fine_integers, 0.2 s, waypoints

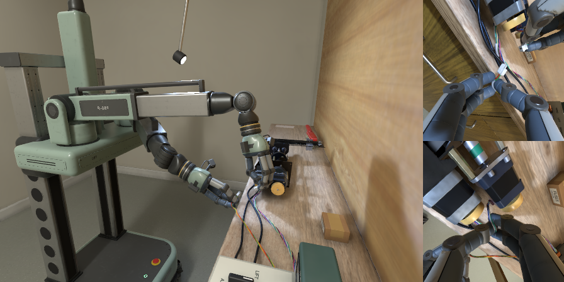R 759 -213 918, 28 -22 -93, 77 -53 35, 0, tips 0 -2 144, 12 1 146, -12 2 145. L 678 -236 865, 89 -3 -45, 37 -54 76, 0, tips 0 9 146, 12 -6 148, -12 -4 147. Camera 813 -854 1224, -30 92 -27, 95 31 0
75868,-21304,91769,24784,13052,2063,0,0,-230,14400,1151,72,14597,-1152,150,14538,67775,-23642,86475,20378,10869,12261,0,0,859,14608,1151,-583,14758,-1152,-429,14705

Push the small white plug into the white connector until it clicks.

75877,-21302,91771,24784,13052,2064,0,0,521,14051,1151,-722,14198,-1152,-538,14223,67890,-23647,86672,20385,10864,12257,0,0,235,14347,1152,-40,14509,-1151,88,14462
